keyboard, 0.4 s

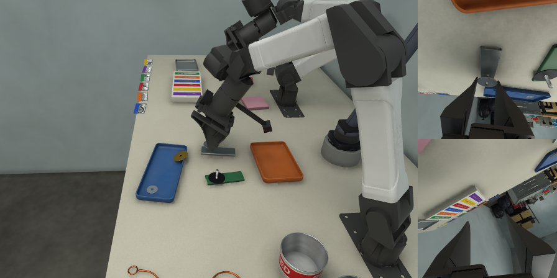R 65 378 939, -81 57 -10, -6 -26 -96, 75. L 31 476 667, -49 87 7, -17 -1 -99, 39. Camera 1309, 2 57 82, 100 -4 0

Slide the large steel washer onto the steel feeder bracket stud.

L> f4 x10
